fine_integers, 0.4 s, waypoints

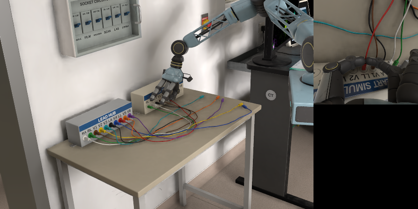R 746 -331 36, 20 23 -95, 27 92 27, 0, tips 0 -14 158, 30 121 160, 0 9 160, -30 121 160. Base. Camera 259 1490 799, 27 -88 -38, -96 -27 -6
74571,-33119,3598,4452,29167,3822,0,0,-1355,15797,3034,12143,15976,0,866,16019,-3034,12114,15996,0,0,0

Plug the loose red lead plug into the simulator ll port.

75636,-33494,3847,4433,29143,3812,0,0,-972,15575,3034,10874,16895,0,299,15701,-3034,10873,16884,-42,0,-2
